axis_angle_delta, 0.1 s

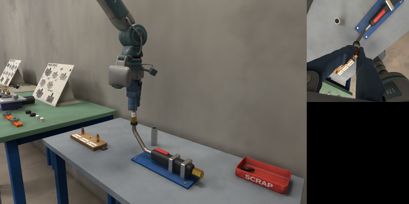R 575 -91 189, 0 -1 -100, -87 -50 1, 10. Camera 130 -625 369, 70 68 -22, 70 -71 2

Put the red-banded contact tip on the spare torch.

position: -0.1 0.3 -0.1; rotation: 0.01 -0.01 -1.00 31.1; gripper: 0.0
